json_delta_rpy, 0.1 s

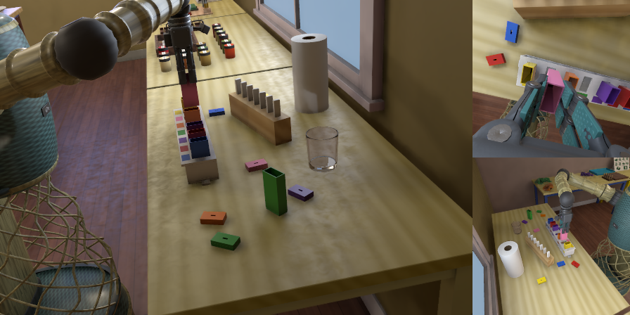R 635 5 189, 0 -1 -100, 11 -99 1, 24. Camera 802 -1383 604, -3 89 -45, 99 -2 -11

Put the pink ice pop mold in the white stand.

{"arm": {"position": {"x": -1.2, "y": 0.6, "z": -5.5}, "rotation": {"roll": -0.1, "pitch": -0.1, "yaw": 0.3}, "grip": 0.17}}
